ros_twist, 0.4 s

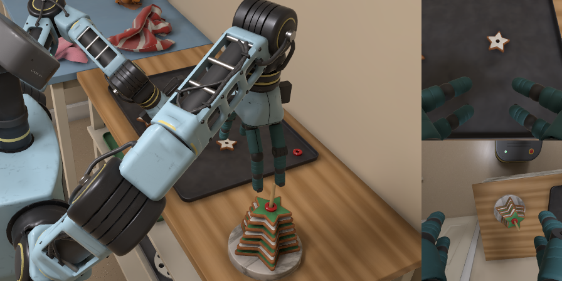R 398 -258 370, 0 0 -100, 0 100 0, 112, tips 19 -66 131, 19 66 131, -19 66 131, -19 -66 131. L 448 202 90, 61 4 -79, 10 -100 2, 41, tips 19 29 113, 19 -28 113, -19 -29 113, -19 29 113. Base. Camera 73 -852 912, 31 73 -61, 93 -37 4

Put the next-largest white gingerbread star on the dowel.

right_twist: {linear: {x: 0.000, y: 0.000, z: 0.000}, angular: {x: 0.00, y: 0.00, z: 0.00}}
right_gripper: {position: 0.112}
right_thumb: {thumb_x: 0.000, thumb_y: 0.000, thumb_z: 0.000}
right_index: {index_x: 0.000, index_y: 0.000, index_z: 0.000}
right_middle: {middle_x: 0.000, middle_y: 0.000, middle_z: 0.000}
right_ring: {ring_x: 0.000, ring_y: 0.000, ring_z: 0.000}
left_twist: {linear: {x: -0.016, y: 0.234, z: -0.058}, angular: {x: -0.02, y: 0.00, z: 0.40}}
left_gripper: {position: 0.041}
left_thumb: {thumb_x: 0.000, thumb_y: 0.000, thumb_z: 0.000}
left_index: {index_x: 0.000, index_y: 0.000, index_z: 0.000}
left_middle: {middle_x: 0.000, middle_y: 0.000, middle_z: 0.000}
left_ring: {ring_x: 0.000, ring_y: 0.000, ring_z: 0.000}
cmd_vel: {linear: {x: 0.000, y: 0.000}, angular: {z: 0.000}}
